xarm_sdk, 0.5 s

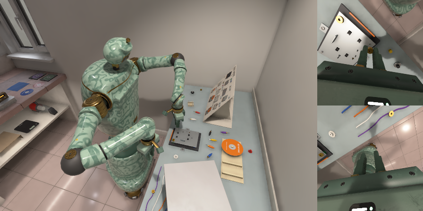R 388 -309 134, -1 0 -100, -31 -95 0, 21. L 455 0 72, 0 0 -100, -50 87 0, 15. Base. Camera 617 -753 857, -27 73 -63, 95 31 -5
right.set_servo_cartesian([387.8, -309.0, 134.0, -180.0, 0.4, -18.1])
right.set_gripper_position(161)
left.set_servo_cartesian([455.2, -0.2, 71.6, -180.0, 0.2, -150.0])
left.set_gripper_position(114)
base.move(0.0, 0.0, 0.0)

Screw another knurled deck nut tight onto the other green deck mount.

right.set_servo_cartesian([387.7, -308.9, 134.1, -180.0, 0.4, -18.1])
left.set_servo_cartesian([456.1, 1.0, 57.7, -180.0, 0.2, -150.0])
left.set_gripper_position(65)
